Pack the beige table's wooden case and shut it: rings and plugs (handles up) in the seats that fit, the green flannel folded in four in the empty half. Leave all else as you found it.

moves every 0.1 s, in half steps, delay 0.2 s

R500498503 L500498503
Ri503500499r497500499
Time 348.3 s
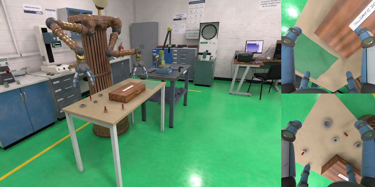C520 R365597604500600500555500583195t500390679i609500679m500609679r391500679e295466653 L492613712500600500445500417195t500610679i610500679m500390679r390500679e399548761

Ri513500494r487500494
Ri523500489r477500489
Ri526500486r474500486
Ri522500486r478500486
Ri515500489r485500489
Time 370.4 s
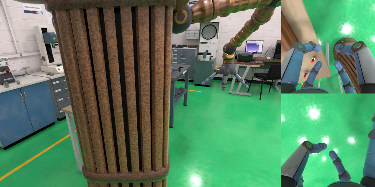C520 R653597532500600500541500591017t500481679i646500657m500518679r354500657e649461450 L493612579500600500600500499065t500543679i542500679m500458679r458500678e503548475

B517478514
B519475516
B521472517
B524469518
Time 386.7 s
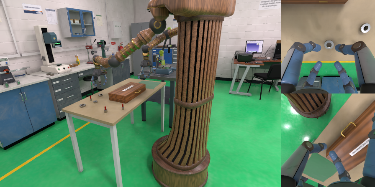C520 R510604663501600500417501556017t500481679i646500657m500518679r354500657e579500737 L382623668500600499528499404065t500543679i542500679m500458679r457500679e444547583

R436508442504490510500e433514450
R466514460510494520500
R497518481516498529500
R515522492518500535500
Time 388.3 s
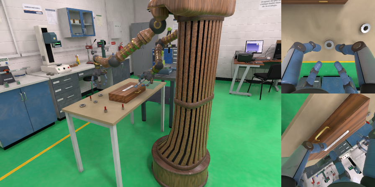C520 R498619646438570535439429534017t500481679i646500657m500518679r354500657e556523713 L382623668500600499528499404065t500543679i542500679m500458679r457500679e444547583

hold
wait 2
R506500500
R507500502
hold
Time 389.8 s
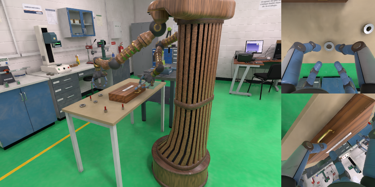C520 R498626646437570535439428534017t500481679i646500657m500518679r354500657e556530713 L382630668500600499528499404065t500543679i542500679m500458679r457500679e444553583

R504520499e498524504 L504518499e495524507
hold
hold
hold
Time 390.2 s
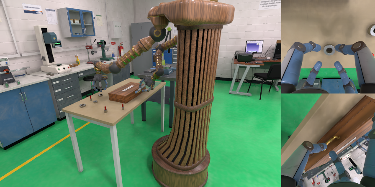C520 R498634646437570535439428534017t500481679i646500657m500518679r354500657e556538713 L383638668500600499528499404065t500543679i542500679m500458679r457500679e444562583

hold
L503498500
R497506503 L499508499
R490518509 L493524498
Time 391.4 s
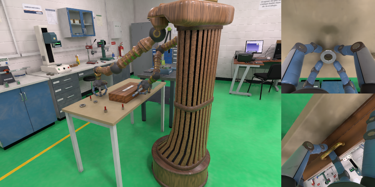C520 R491644651437569535439428534011t500484678i641500662m500515677r356500659e556540713 L380653668500600499528499404053t500537677i535500677m500465677r463500677e446563588

R503500500t500506499m500496500 Lt500498501i498500501m500502501r501500501
R503500500501500499500t500506500m500495500 Lr501500502
Rt500505500m500495500 Lt500497501r503500501
Rt500505500m500495500 Lt500496500i496500500m500504500r504500500
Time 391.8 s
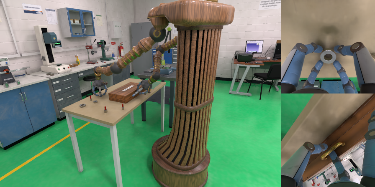C520 R491644651437570535439428534010t500486679i643500660m500516679r354500657e556540713 L380653668500600499528499404053t500537678i536500678m500464678r463500678e446563588

Rt500505500m500495500 Lt500495500i496500500m500504500r505500500
Rt500505500m500494500 Lt500495500i496500500m500504500r505500500
Rt500502499m500497498 Lt500499500i499500500m500501500r501500500
Rt500505496i499500500m500492494r504500504 Lt500495498i493500497m500507497r507500497
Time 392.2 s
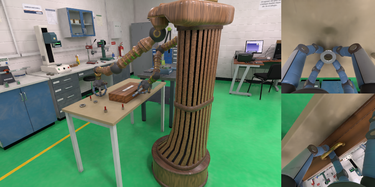C520 R491644651438570535439428533000t500491679i644500659m500510680r354500657e556540712 L380653668500600499528499404047t500533679i533500679m500467679r466500679e446563588

Rt500509493i495500504m500486490r508500506 Lt500491495i487500493m500514493r513500493
Rt500510493i492500506m500485490r508500506 Lt500489494i483500492m500517492r516500492
Rt500510494i493500505r508500506 L504484499i484500493
Ri495500503m500487492r508500506 L506458495m500515493
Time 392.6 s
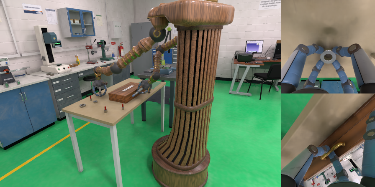C520 R491644652438570535439428533000t500493678i638500664m500508678r360500662e556540712 L380653668500600499528499404045t500532679i532500678m500468678r468500678e446563588

Rt500508495i499500501r508500505 L512442475
Ri501500499r508500505 L527444443
Rt500507496r508500505 L538454417
Rr508500505 L543462404e521536408
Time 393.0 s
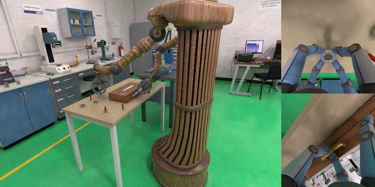C520 R490644652438570535439428533000t500495677i627500672m500507677r369500669e556540712 L382644664499600500528500404044t500532678i532500678m500468678r468500678e445564583

R501484499499500499500i503500498r509500505 L544470403e525532412
R499462501496500496500r509500504 L544472403
R491436505493500490500e501448528 L548476402499500496500
R484418509492500485500e497424532 L551482402
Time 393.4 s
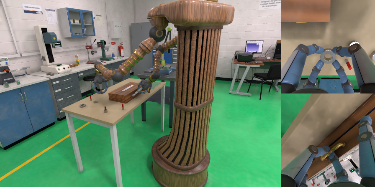C520 R490642652438571535438429534000t500495677i624500674m500507677r379500674e556539713 L390636643498600500528501404044t500532678i532500678m500468678r468500678e451574560

R477408513491500484500t500508495m500489493r502500501e499418531 L555490404
R472408517491500484500e503414533 L560498405
R465414521491500484500e502416526 L561504409
R459418524491500484500e502420520 L561510415
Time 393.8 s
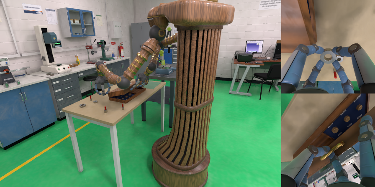C520 R486625654446579530431439538000t500495677i625500673m500505676r384500676e556525719 L402633622499600501528501404044t500532678i532500678m500468678r468500678e464583543

R453422526491500484500e502428514 L556512425
R448424529491500484500e500432508 L545510443
R443428533491500484500 L530506465
R437434535491500484500 L515504484
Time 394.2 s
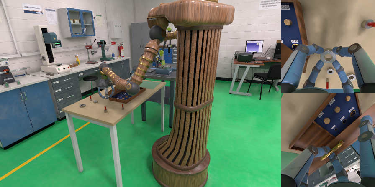C520 R476608660457587524424451542000t500496676i625500673m500505676r384500677e557508724 L413635604499600501528501404044t500532678i532500678m500468678r468500678e482592531

R432440538491500484500e486464491
R430448539491500484500e480472483 Le493490504
R429456541491500484500e473488476
R426464543491500484500e467496470
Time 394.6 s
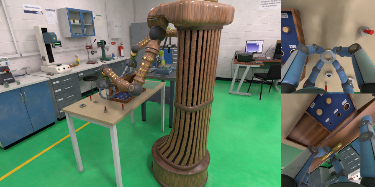C520 R461595668469593518418464545000t500496676i625500673m500506677r384500677e555497724 L416636601500600500528500404044t500532678i532500678m500468678r468500678e487594529

R423470543492500485500e461506463
R423478543492500485500t500505497m501489493e453514454 L504496499
R427484542494500487500
R435490538493502490500m502489493
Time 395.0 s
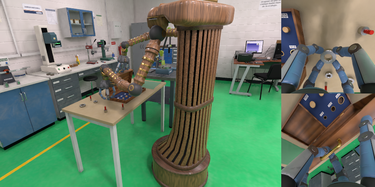C520 R443589677482598510414479547000t500497676i625500673m499506677r384500677e548496717 L416636601500600500528500404044t500532678i532500678m500468678r468500678e487594529

R442496534495502491500
R456498526497500494500
R471496518500500497500
R478496515500500497500
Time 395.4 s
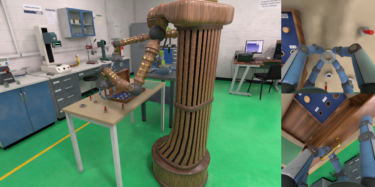C520 R429590685492600504413491548000t500496676i625500673m500506677r384500677e537501705 L416636601500600500528500404044t500532678i532500678m500468678r468500678e487593529

R481496515500500497500
R490494509m500488493
hold
R506492500
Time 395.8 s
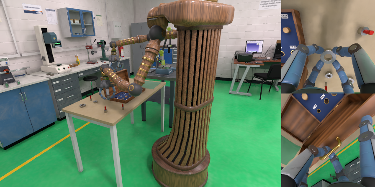C520 R423591688496600502412495548000t500496676i625500673m500506677r384500677e531505695 L416636601500600500528500404044t500532678i532500678m500468678r468500678e487593529

hold
hold
Lt500490496m501516493
L506496500
hold
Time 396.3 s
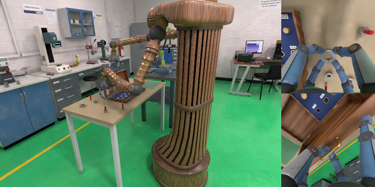C520 R423591688495600503412494548000t500496676i626500673m500506677r384500677e531505694 L416636601500600500528500404044t500532678i532500678m500468678r468500678e487593529

L506496500
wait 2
R504494499t500504497i503500498m500491494
Rt500501499i501500499m500497498
Rt500499500i501500500m500501500
Rt500499500m500502500
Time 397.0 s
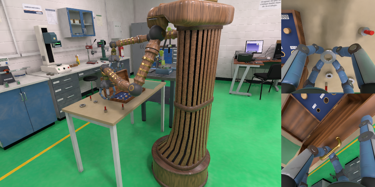C520 R423591688495600503412494548000t500496676i626500673m500506677r384500677e531505694 L417636601500600500528500404044t500532678i532500678m500468678r468500678e487594529

Rt500499500i502500499m500502500
Rt500498499m500502499
Rt500494500i505500497m500505500r493500497
Rt500490501i511500492m500508500r482500490
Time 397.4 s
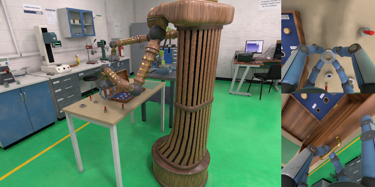C520 R423590688495600503412494548000t500493677i625500673m500509678r384500677e531504694 L417636601500600500528500404044t500532678i532500678m500468678r468500678e487594529

Ri513500491m500508501r480500488
Rt500495502i508500494m500504501r480500487
R506494500i513500489r486500490
R507476499i510500491e493484493
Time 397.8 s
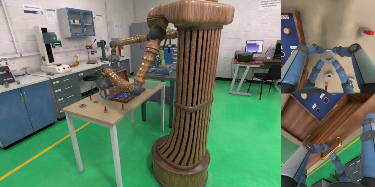C520 R423590688495600503412494548012t500484678i633500669m500516678r370500669e531504694 L417636601500600500528500404044t500532678i532500678m500468678r468500678e487594530

R509456498500498500500r495500496
R517440492500490500500i507500494
R528440486499482499500
R533456486500474497500i503500497
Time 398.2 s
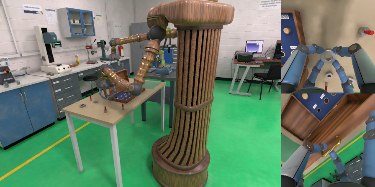C520 R423586688495600503412494547016t500483679i640500663m500519680r356500659e531501695 L416636601500600500528500404044t500532678i532500678m500468678r468500678e487593530

R536480483499468496500i503500497
R535494482499466496500
R535498482499466496500e511496515 Le494500503
R535498482499468496500i505500496e511494512
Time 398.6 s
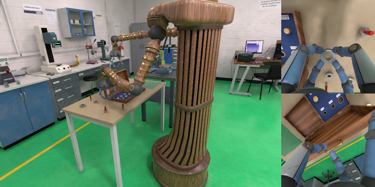C520 R430577685496600502405495530015t500483679i642500661m500517679r354500658e536496702 L417636601500600500528500404044t500532678i532500678m500468678r468500678e487593530

R535498482500468497500e512498513
R538500479497466497500i503500497e511504515 Le493494498
R539502481499466496500
R545506478499468496500
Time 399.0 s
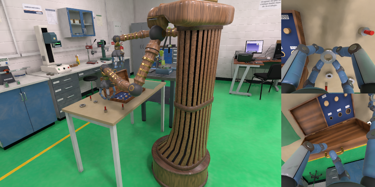C520 R437577681497600502400497504015t500483679i645500658m500517679r354500658e539494707 L417636601500600500528500404044t500532678i532500678m500468678r468500678e487594530

R552516471499470496500
R561528469499478499500e517512522
R564540466499486499500e522514524
R554538473
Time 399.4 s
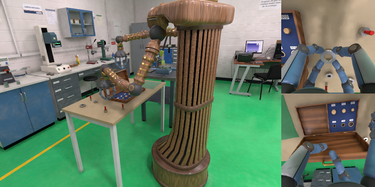C520 R446579676500600501402500478015t500483679i646500657m500517679r354500658e544495713 L417636601500600500528500404044t500532678i532500678m500468678r468500678e487593529

R539528481
R520512490
R507502496
hold
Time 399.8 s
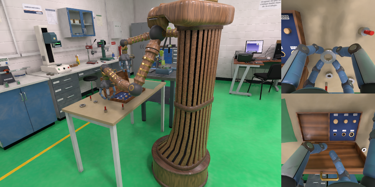C520 R457587670500600501404500472015t500483679i646500657m500517679r354500658e548498718 L417636601500600500528500404044t500532678i532500678m500468678r468500678e487593529

hold
R519502515500502500500t500497500m500503500 L504474502r514500494
R538506533500506500500t500492500m500508500 L510454505
R556512552500510500500t500487500m500514500e548500543 L531456526e485496508
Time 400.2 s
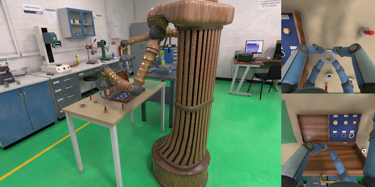C520 R458588669500600500404500473015t500483679i646500657m500517679r354500658e549498718 L417636601500600500528500404044t500532678i532500678m500468678r468500678e487593529

R568514563500514500500t500484500m500517500e560498548 L556466547e479488498
R575514570500516500500t500485500m500516500e568502551 L569480558e464474484
R576516569500514500500e571506549 L575492562e453466481
R575516567499514499500e573506544 L578498565501500499500e445464488
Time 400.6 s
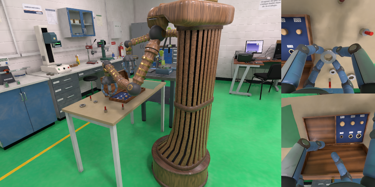C520 R469590680500600501402500480039t500470679i646500657m500529678r354500658e559498727 L423628607500600500528500404044t500532678i532500678m500468678r468500678e484592529

R573516569499514499500e575504540 L576498563e438460497
R575516570500514500500e575504537 L576498563e432456508
R575516570500516500500e576506533 L576498563e427452521
R576516572500516500500e576506530 L572506561e426450529
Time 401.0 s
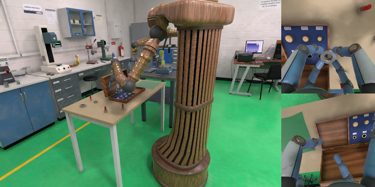C520 R485594696500600500400500491059t500460679i646500657m500539679r354500658e577498738 L439627621499600500528500404044t500532678i532500678m500468678r468500678e473584526

R576516572500514497500e577504525 L563518554e435454532
R576516569499514499500e577504522 L542536535e465478524
R575516567500514500500e577504519 L522548515e498502513
R575516567501514499500e576506515 L510546505
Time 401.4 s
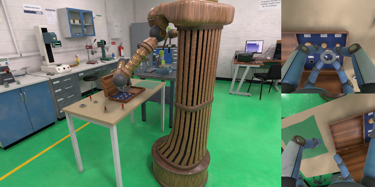C520 R501598712500600500400500503060t500460679i646500657m500540679r354500658e596499745 L454630635499600499528500404044t500532678i532500678m500468678r468500678e458574532

R573514569501516499500e576504512 L504538499
R575516570500516500500e572506508 L501522499
R575516570500514500500e572508505
R572516567500514500500e566506502
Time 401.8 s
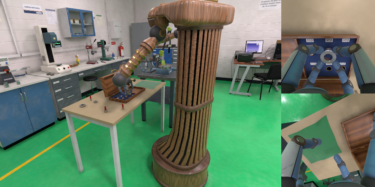C520 R517602727500600500401500514060t500460679i646500657m500540679r354500658e614499749 L457640637500600500528500404044t500532678i532500678m500468678r468500678e458575532

R568518563500514500500e559506500 Le497506506
R554510551501510499500
R538508533501508499500
R518500516
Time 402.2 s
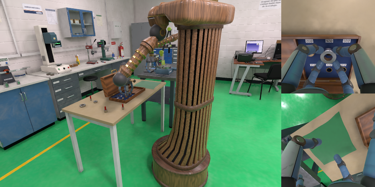C520 R533606743500600500403500525060t500460679i646500657m500540679r354500658e631500750 L457641637500600500528500404044t500532678i532500678m500468678r468500678e459575532

R506500503
hold
hold
hold
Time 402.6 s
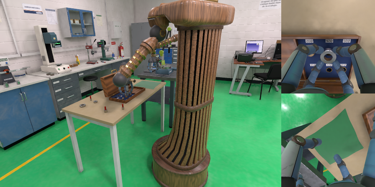C520 R538607748500600500404500528060t500460679i646500657m500540679r354500658e636500749 L457641637500600500528500404044t500532678i532500678m500468678r468500678e459575532

hold
R500498497
hold
hold
hold
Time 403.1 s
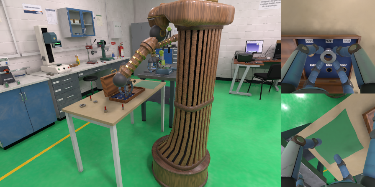C520 R538607748500600500404500528060t500460679i646500657m500540679r354500658e635500749 L457641637500600500528500404044t500532678i532500678m500468678r468500678e459575532

L500500497
L499502499
L499504499
L500508497
L501510499
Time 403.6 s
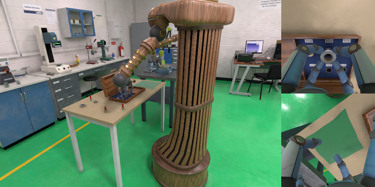C520 R537607747500600500404500528060t500460679i646500657m500540679r354500658e635500749 L457641637500600500528500404044t500532678i532500678m500468678r468500678e459575532

L501508499
L501508499
L501510499
L503514500
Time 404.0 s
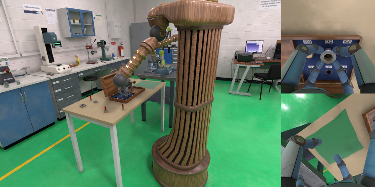C520 R537607747500600500404500528060t500460679i646500657m500540679r354500658e635500749 L456644637500600500528500404044t500532678i532500678m500468678r468500678e459576532

L503512500
L503506500
hold
hold
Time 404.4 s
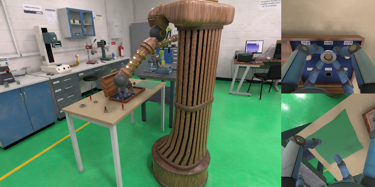C520 R537607747500600500404500528060t500460679i646500657m500540679r354500658e635500750 L456647636500600500528500404044t500532679i532500678m500469678r468500678e460576532

Lt500494498i492500497m500507497r507500498
Lt500501500i499500500m500501500r501500500
Li501500500m500499500r499500500
Lt500501500i502500500m500498500r499500500
Lt500501499i502500499r498500499
Lt500502500i503500500m500497500r498500500
Lt500504499i503500500m500497500r497500499
Lt500503500
Li502500500m500498500
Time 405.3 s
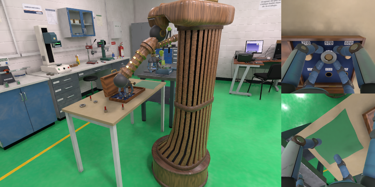C520 R537607747500600500404500528060t500460679i646500657m500540679r354500658e635500749 L457647637500600500528500404050t500536679i534501678m500466678r464501678e460576532

Li502500500m500498500r499499500
L500486497t500506500i507499500m500492500r494499501
L499464496t500508500i510499500m500490500r491500501
L480456483r492500501
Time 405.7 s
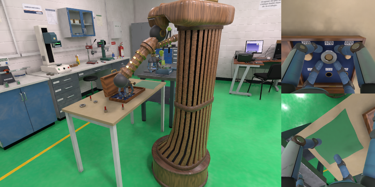C520 R538607747500600500404500528060t500460679i646500657m500540679r354500658e635500749 L457647637500600500528500404056t500539679i537501678m500463678r462500678e460576532

L446466465
L422480450
L412490442
L411496441
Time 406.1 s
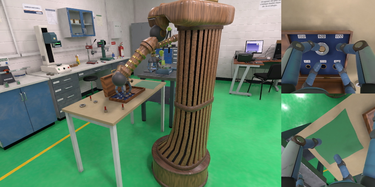C520 R538607748500600500404500528060t500460679i646500657m500540679r354500658e635500750 L448639631500600500528500404073t500546679i547500678m500454678r454500679e458573528

L414498441
L412498445e487468471
L410498446e484468479
L406496450e484470488
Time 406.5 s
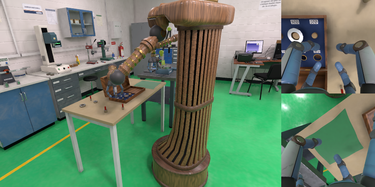C520 R537607747500600500404500528060t500460679i646500657m500540679r354500658e635500749 L428638619501600500528500404073t500547679i547500678m500453678r454500679e457566519

L404496457e480472496
L403498464
L401498471
L399496478
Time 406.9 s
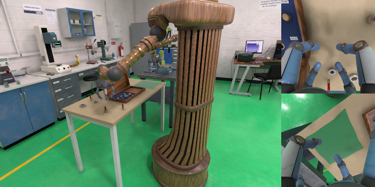C520 R537607747500600500404500528060t500460679i646500657m500540679r354500658e635500749 L407638608501600500528500404073t500547679i547500678m500453678r454500679e453559515

L399498484
L397498488e458470543
L399496490e457468550
L400496488e461472555
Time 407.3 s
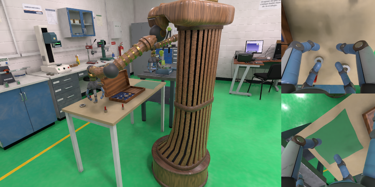C520 R537607747501600501404500528060t500460679i646500657m500540679r354500658e635500749 L383638604502600500528500404074t500547679i547500678m500453678r454500679e447554520

L403496488e462474562
L416496490e469476561
L437496493e475482553
L463498495
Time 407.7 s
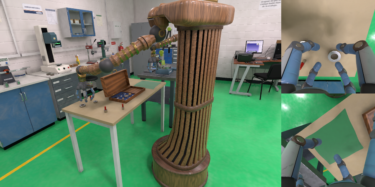C520 R537607747501600501404500528060t500460679i646500657m500540679r354500658e635500749 L361638601502600500528500404074t500547679i547500678m500453678r454500679e438547531

L487498498
hold
L504496499
hold
